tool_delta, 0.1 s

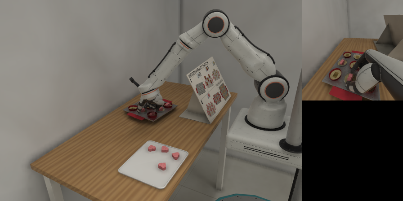R -71 630 1276, -44 82 37, 63 0 77, 21, tips 21 35 177, 22 91 178, 10 62 97, -14 58 87, -31 57 78. Base. Camera 1558, -2 42 91, 100 4 0

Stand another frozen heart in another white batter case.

R507499487501499499515t500490499i499517500m500500503r500500503l500500502 B500500500
